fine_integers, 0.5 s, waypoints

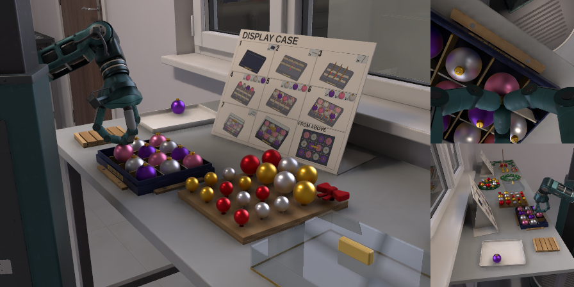R 44 -232 66, -1 1 -100, 85 53 0, 5, tips 0 -11 136, 10 6 136, -9 5 136. Base. Camera -1078 -404 449, 94 -3 -33, -4 -100 -3
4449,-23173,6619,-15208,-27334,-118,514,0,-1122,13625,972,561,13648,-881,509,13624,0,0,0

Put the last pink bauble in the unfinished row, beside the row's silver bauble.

4485,-23220,4872,-15476,-27523,-224,0,0,-623,13325,272,61,13148,-285,111,13135,-2,6,-4
